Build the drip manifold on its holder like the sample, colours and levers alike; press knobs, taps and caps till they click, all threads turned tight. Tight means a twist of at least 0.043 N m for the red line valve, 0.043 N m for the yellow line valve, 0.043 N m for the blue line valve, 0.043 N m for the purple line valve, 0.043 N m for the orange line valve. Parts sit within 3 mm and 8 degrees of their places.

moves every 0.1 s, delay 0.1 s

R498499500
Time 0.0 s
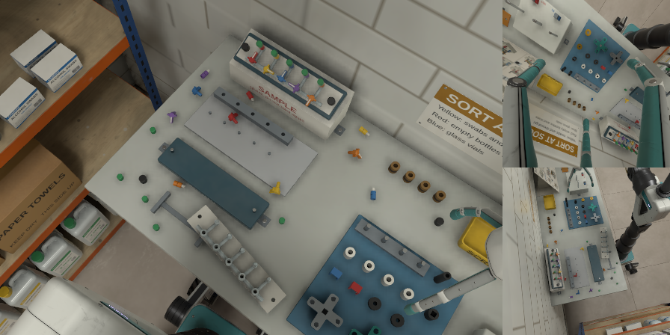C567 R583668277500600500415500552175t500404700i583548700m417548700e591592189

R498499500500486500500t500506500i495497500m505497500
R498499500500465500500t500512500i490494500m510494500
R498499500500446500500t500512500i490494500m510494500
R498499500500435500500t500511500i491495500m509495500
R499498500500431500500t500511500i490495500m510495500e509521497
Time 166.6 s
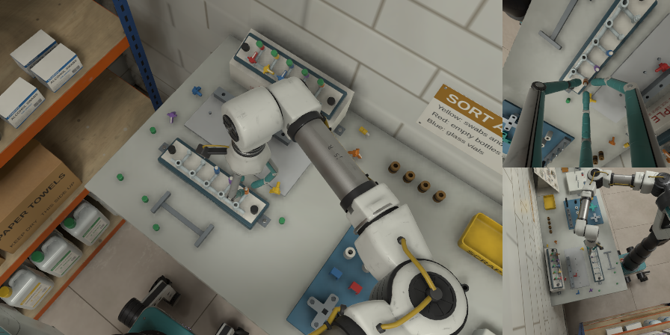C567 R501732334500600500539500592023t500482699i515509699m485509699e556649265

hold
hold
hold
hold
hold
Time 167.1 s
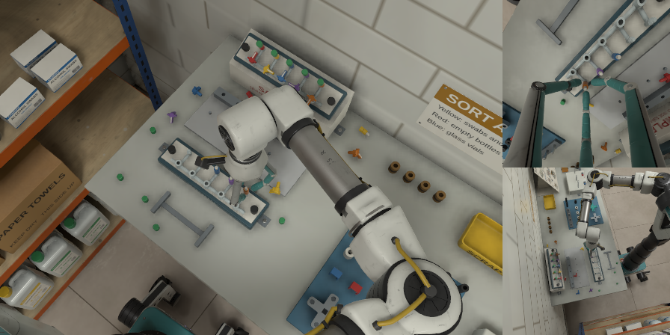C567 R501735334500600500536500593023t500482699i515509699m485509699e555651265

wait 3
R498488499t500494500i505503500m494503500
R498475499500503500500t500489500i510506500m490506500
R498459499500510500500t500489500i510506500m490506500
R498452498500517500500t500493500
R498463498500516500500
R498478498
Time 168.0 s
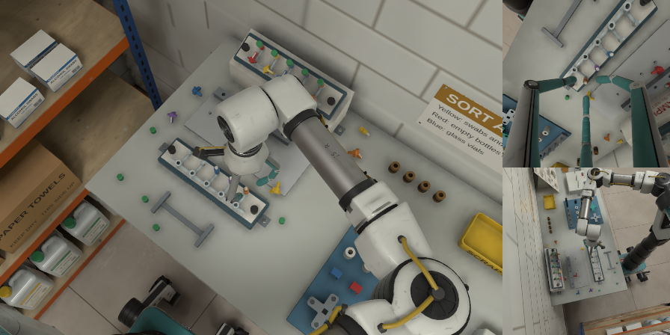C567 R501721334500600501549500587048t500470699i526515699m474515699e557645265

hold
hold
hold
hold
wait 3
R498505500500488499500t500505500i495497500m505497500
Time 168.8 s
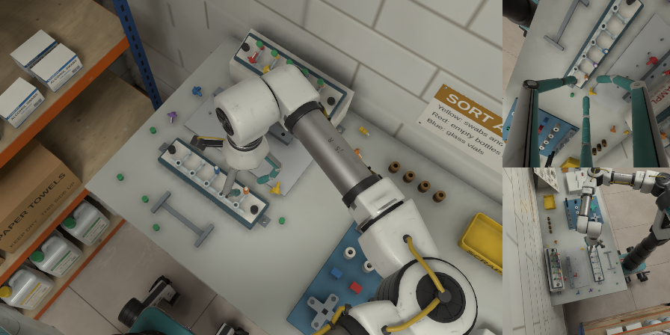C567 R501719334500600500552500585048t500469699i526515699m474515699e557644265

R498512500500476499500t500511500i490494500m510495500
R498517500500466500500t500512500i490494500m510494500
R499519500500463500500t500505499i493496498m507496498
R499521500500463500500t500501500i499499500m501499500
R499524499500466500500t500504499i495497499m505497499
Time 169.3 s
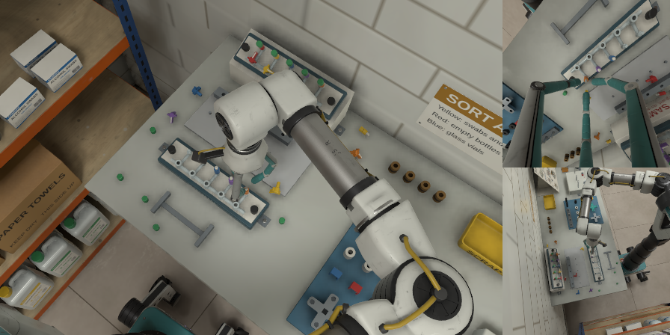C567 R501725334500600500517500598024t500481699i515509698m485509698e556646265

R498525500500475500500t500512497i487493496m513493496
R499525499t500501500i499500500m501500500
R498517500500494500500i504503502m495503502
R498509499i509505503
Rt500498501i504502501
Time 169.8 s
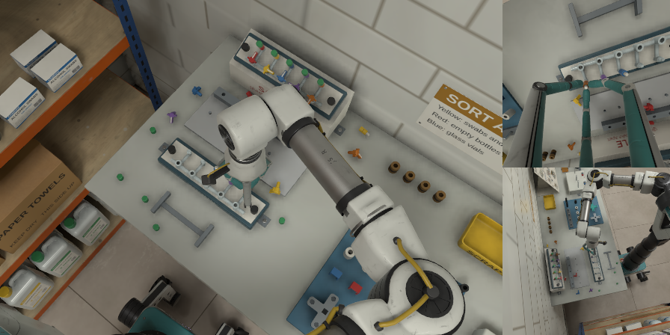C567 R501734334500600500490500599020t500483699i514508699m486508699e556650265

Ri501500500
hold
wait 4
R499499500t500505500i496498500m505497500
R499499500500501499500
Rt500505500i496498500
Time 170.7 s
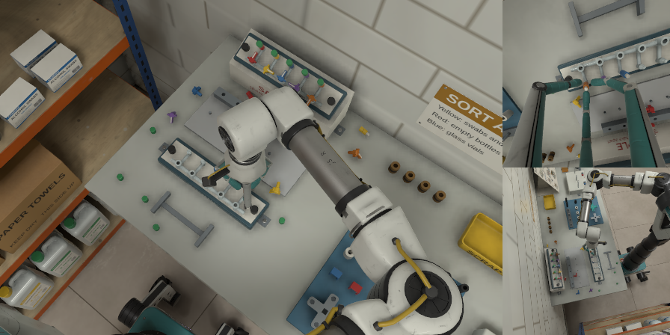C567 R501735334500600500490500600015t500487700i512507699m489507700e556650265

R499499500t500504500i496498500m503498500
Rt500505498i494497498m506496497
Rt500512495i485491494m516491493
Rt500515494i481489492m520488491
Ri482489492m518489492
Rt500515494i481488491m520488491
hold
R498499500501511500500t500516494i480488491
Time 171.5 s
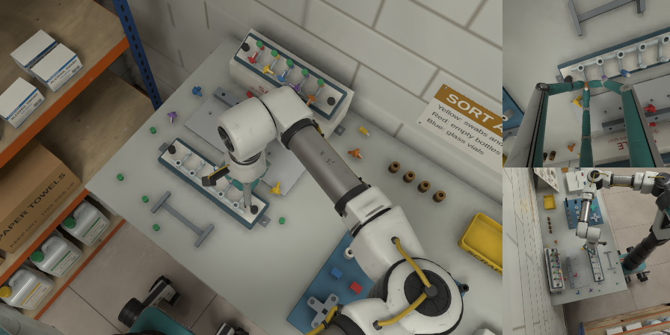C567 R501735334500600500491500600007t500490698i509505699m492505699e555650265

R498499500501533500500i479488490m521488490
R498499500500552500500t500517494i478487490m522487490
R499499500500564500500i478487489
R499499500500568500500i477488489m521485490e500504498
R498499500500569500500
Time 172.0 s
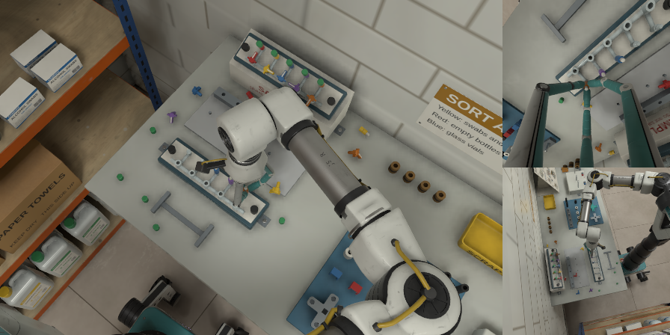C567 R501735334500600500546500589007t500490698i510504699m493506698e555652265

R498499500500569500500t500516494i477490490m519485491
R498499500500570500500
R499499500500570500500t500515494i477491490m518485491
R499499500500570500500
R499499500500570500500i478492491m517486491
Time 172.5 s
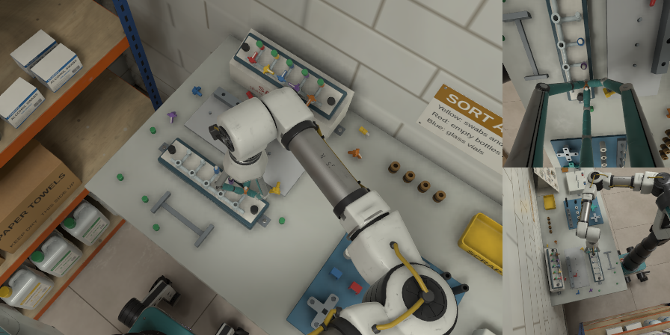C567 R501735334500600500599500510007t500490698i510504699m493506699e555655264

R499499500500570500500
R499499499500569500500
R499499499500569500500
R499499499500569500500i478491490m518485491
R498499500500570500500
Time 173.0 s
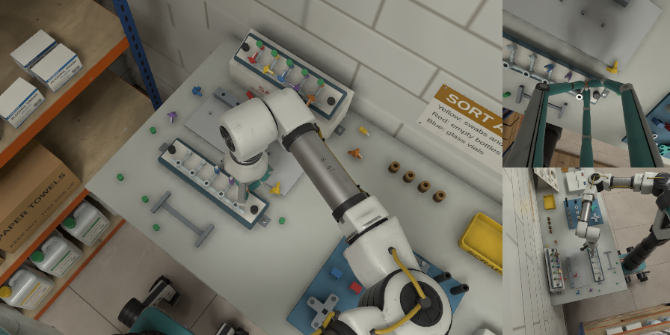C567 R501735334499600500563500422007t500490698i509504699m492506699e555659263

R498499500500570500500
R499499500499570500500
R499499500499570500500e499507498
R499499499500570500500
R498499499500570499500i477492490m518484490
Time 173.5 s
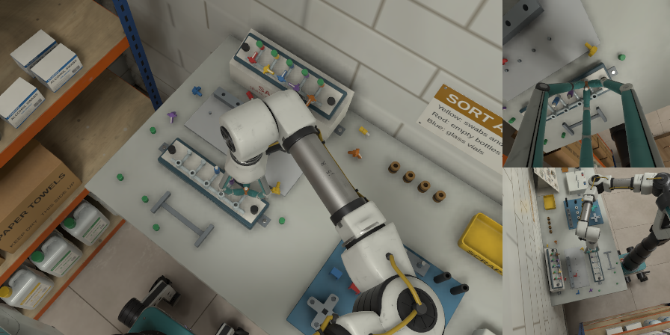C567 R501735334499600500469500405007t500490698i509504698m492506699e554663262

R498499499500569499500
R498499500500569500500
R498499500500569500500
R499499500500570500500
R499499500500570500500
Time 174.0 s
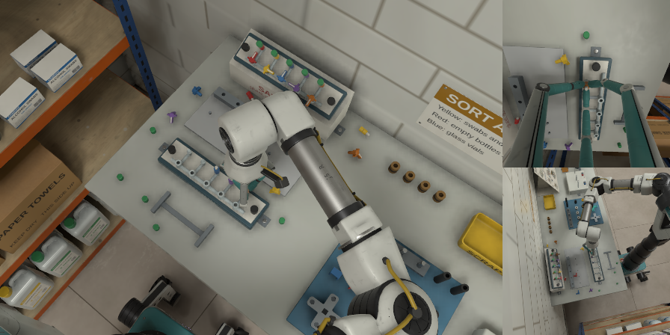C567 R501735334500600501401500484007t500490698i508505698m492505699e552668261

R499499499500570500500i477490489m520485489
R498499499500570500500
R498499499500558500500
R498499500500537500500
R499499500t500517494i477489489m522484489
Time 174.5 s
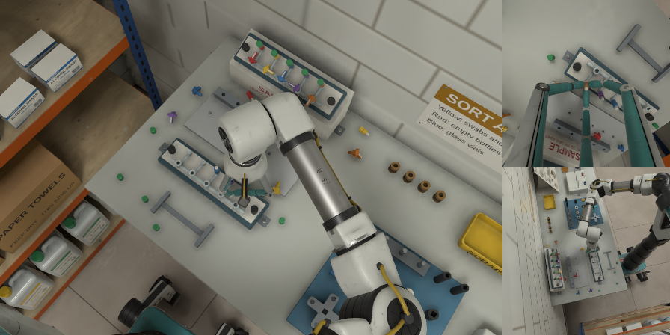C567 R501735334500600501422500562007t500490698i508505698m491505699e551673260

Ri476489489
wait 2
Rt500513495i482491492m517488492
Rt500504499i494497498m506496498
Rt500499500i501500500m499500500
Rt500499500i501501500m499500500
Rt500498500i501501500m498501500
Rt500498500i501501500
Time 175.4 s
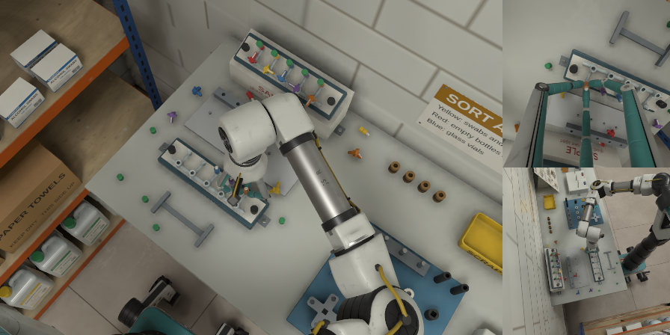C567 R501735334500600501428500569012t500488699i511506699m489506699e551673260

Rt500495500i504502500m495503500
Ri504502500
hold
Rt500498501i502501501
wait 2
R498499500500477500500
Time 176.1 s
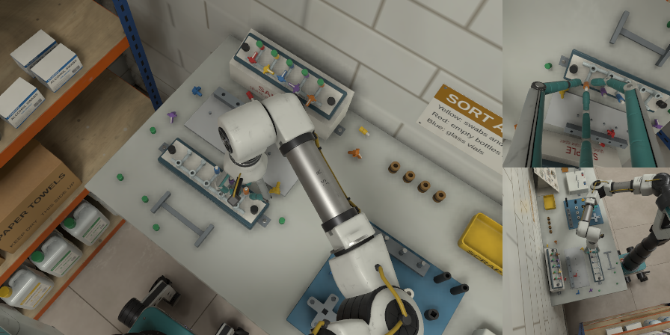C567 R501735334500600501428500569023t500482700i516509700m485509699e551673260

R498499500500455500500
R499499500500437500500
R499499500500431500500
R499498499500429499500
R499498499500429499500
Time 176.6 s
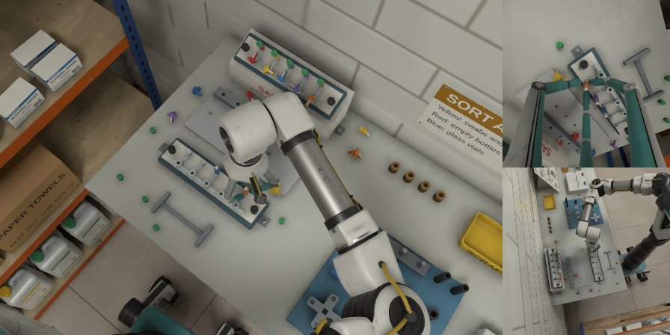C567 R501735334500600501400500497023t500482700i516509700m485509699e552669261

R499499500500429500500
R498499500500429500500
R498499500500429500500
R498499500500429500500
R499498500500429500500e504485502
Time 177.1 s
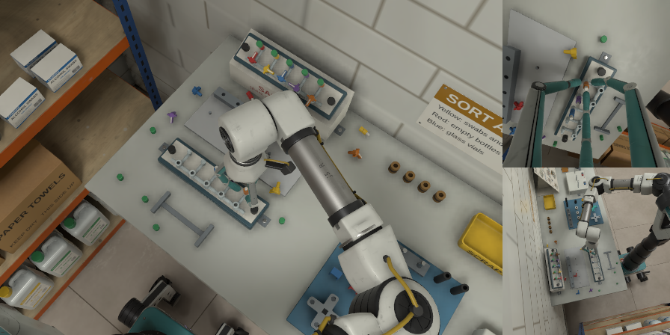C567 R501735334500600500450500413023t500482700i516509700m485509699e553664262

R499499500500428500500
R499499500500428500500
R498499499500429500500
R498499500500429500500
R498499499500429500500
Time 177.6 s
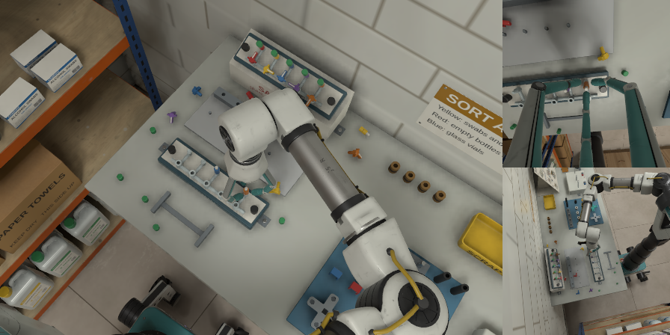C567 R501735334500600499556499417023t500482700i516509700m485509699e554659263

R499499500500429500500
R499498500500429500500
R499499500500428500500
R498499500500428500500
R498499499500428500500
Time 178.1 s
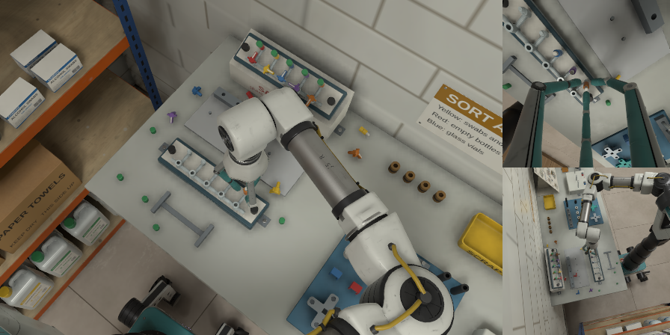C567 R501735334501600499600499495023t500482700i516509700m485509699e555655264

R498499499500429500500
R499498499500429500500
R499499500500429500500
R499499500500429500500
R498499500500432500500
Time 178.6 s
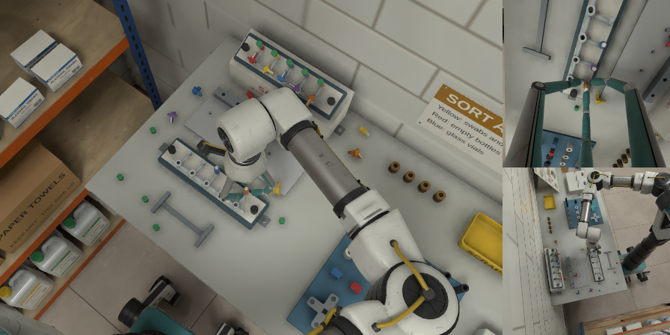C567 R501735334501600500557499582023t500482700i516509700m485509699e555652265

R499499500500451500500
R498499499500473500500
hold
hold
hold
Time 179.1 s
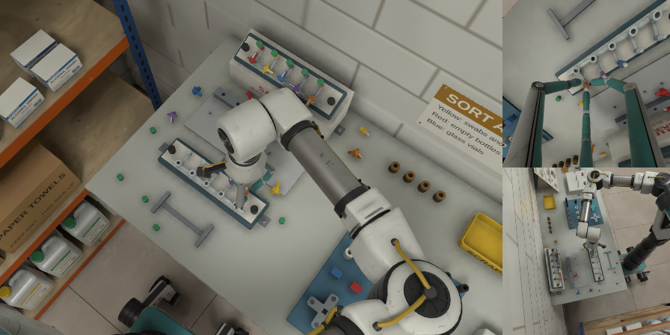C567 R501735334500600500517500598023t500482700i516509700m485509699e555651265

hold
R499499500
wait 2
Rt500505500i495497500m504498500
R499498500
Rt500505500i495497500m504498500
Rt500504500i497498500m504498500
Rt500505498i494496497m506497498
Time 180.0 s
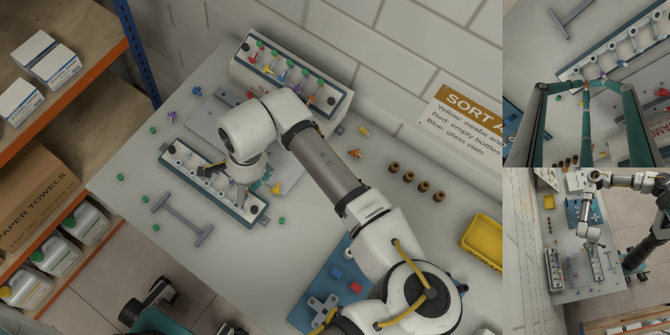C567 R501735334500600500517500598011t500488700i510506700m490506699e556651265

Rt500512496i485491494m514492495
Rt500513495i484491493m515491494
Rt500512496m514492494
Rm513492494
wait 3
R499499500500522500500
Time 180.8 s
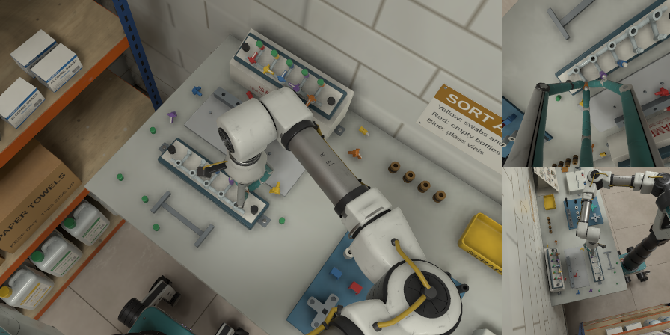C567 R501735334500600500517500598008t500490699i509505699m491505699e556651265

R499499500500545500500
R499499500500563500500i484491494m514491494e500502499
R498498500500569500500
R498498500500570500500t500514495i481490492m515489493
R498499500500571500500
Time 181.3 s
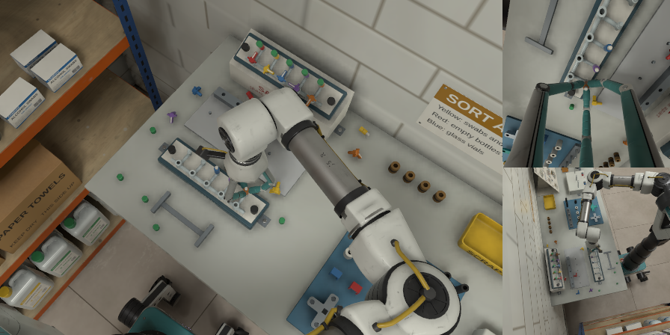C567 R501735334500600500576500565008t500489699i509504699m492505699e555652265

R499499500500571500500i482491492m515490493
R498499500500572500500t500513495
R499499499500571500500
R499498499500571500500
R499498499500571500500
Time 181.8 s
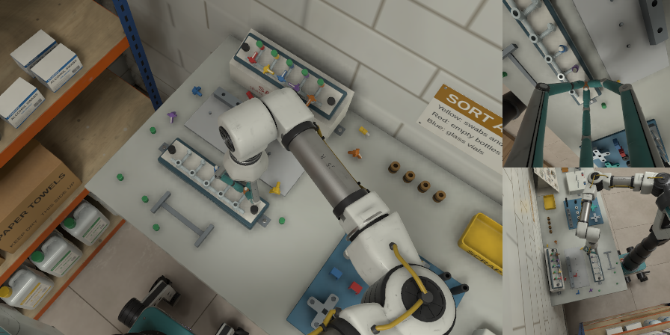C567 R501735334500600500592500460007t500490699i509504699m492505698e555656264

R499498500500572500500
R499499500500572500500
R499499500500572500500
R499498500500571500500
R499498500500571500500
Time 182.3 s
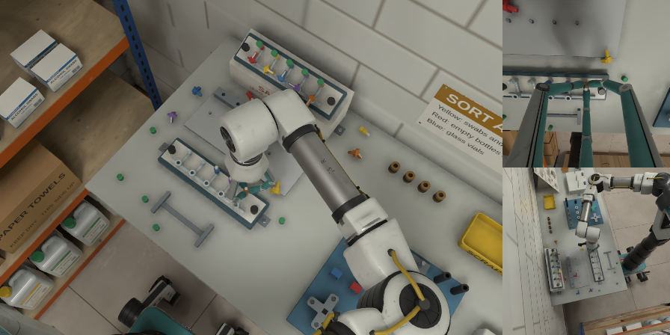C567 R501736334499600500514500401007t500490699i509505699m492506699e554660262

R499498500499571500500i481491492m515489493
R498498500499571500500
R498499500500572500500
R498498500500572499500
R498498500500571499500
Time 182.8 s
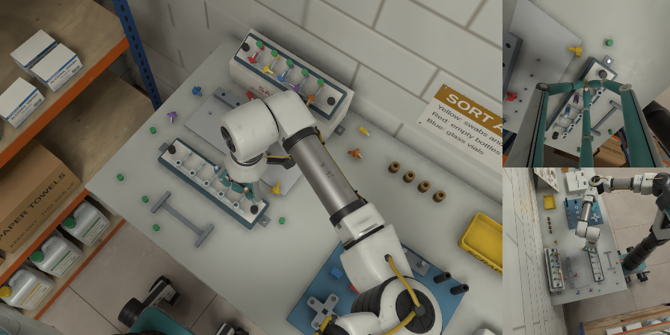C567 R501736334499600500430500429007t500490698i509505699m492506699e553665262

R499498500500567500500
R499499500500549500500i480493492m513486493
hold
Ri478496492m509484494
hold
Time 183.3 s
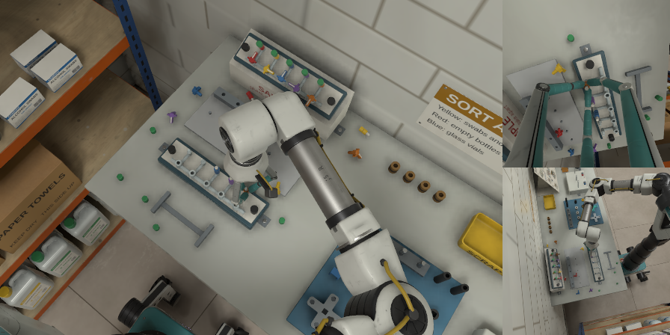C567 R501736334500600501400500493008t500490698i511502699m495508698e552668261

R499498499500501500500t500512496i478498492m508483494
hold
hold
Rt500506498i489499496m505491497
Rt500499500i501500500m501500500
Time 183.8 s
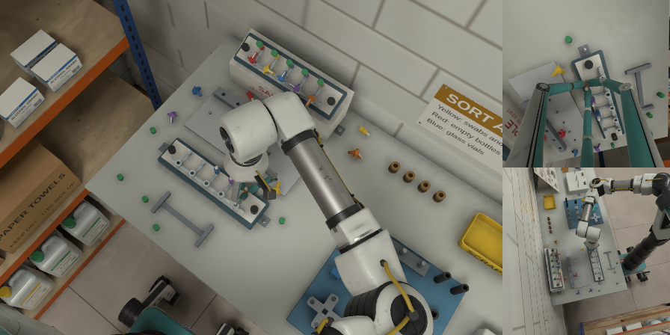C567 R501736334500600501400500494007t500490698i510503699m493508699e552668261

Ri502500500m500500499
Rt500498500i502501500m499500500
Rt500498500i502501500m498500500
Rt500497500i502502500m498500500
Rt500495500i505504500m493501500
Ri503505500
Rt500496500m494500500
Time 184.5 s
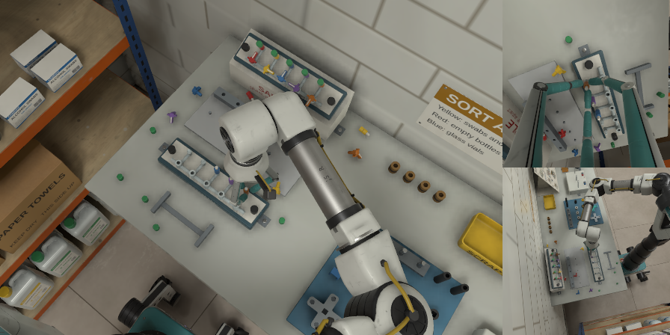C567 R501735334500600501400500494019t500484699i516506699m488510699e552668261

Rt500498501m497500501
Ri500501500
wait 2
R502488502500494499500t500497500i502502500m498501500
R506478504501487499500t500492500i507504500m493503500
R513478509501476498500t500490500i509505500m491505500
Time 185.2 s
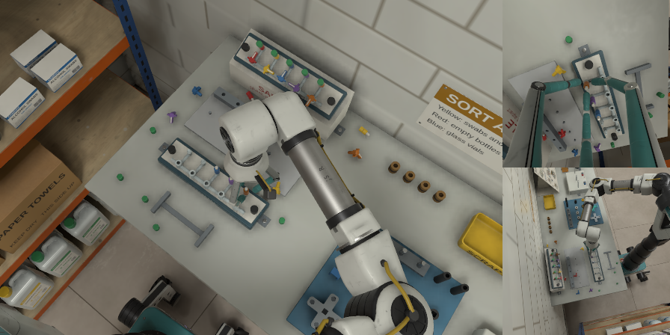C567 R502734334500600501400500491028t500480700i517510699m483511700e553667261

R519486511501466498500i507504500
R524494514501460497500
R526497515502457497500
R526498515502456497500
R526499514501455496500
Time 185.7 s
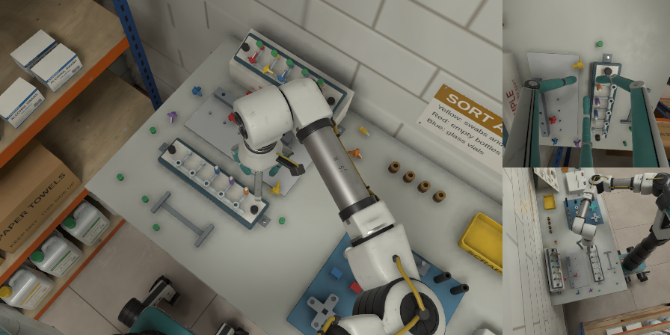C567 R511729340502600503417503444046t500471700i525515699m475515700e555661261

R526500515501455496500
R525500515501456495500
R526501515501456495500
R526501514500456495500
R526502515500456495500
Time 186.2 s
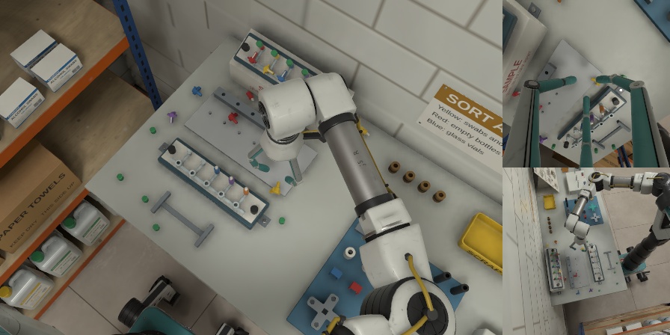C567 R522730346505600506467507406046t500471700i525515699m474515700e556657261

R525501515500456494500
R525502515500455494500
R525502515499455494500
R526502515499456494500
R526502515499456493500
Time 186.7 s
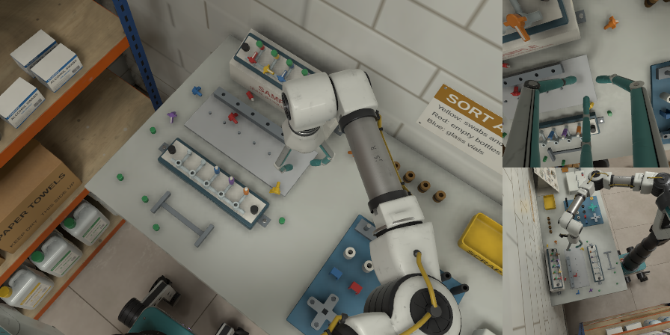C567 R534731353507599509530506405046t500471700i525515699m474515700e556655262

R526502515499456493500
R525502515499456492500
R526502515498456492500
R526503515498456492500
R526503515498456492500
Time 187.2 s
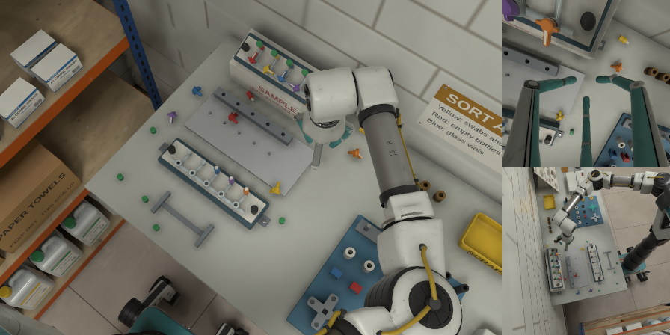C567 R545733360510599512580499440046t500471700i525515699m474515700e555653264

R525505514497456492500
R525506515497456491500
R525507515497457491500
R526507515497457491500
R526508514497457491500
